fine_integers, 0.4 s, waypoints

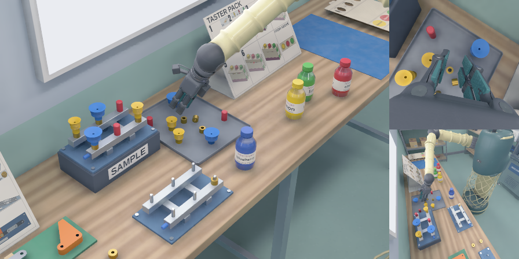R 943 -60 875, 46 -5 -89, -11 -99 0, 32. Camera 267 1372 1996, 32 -72 -61, -92 -40 0
94279,-5978,87489,30175,-1651,7418,3200

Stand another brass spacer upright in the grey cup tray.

94084,-5691,83563,30167,-1622,7430,3200
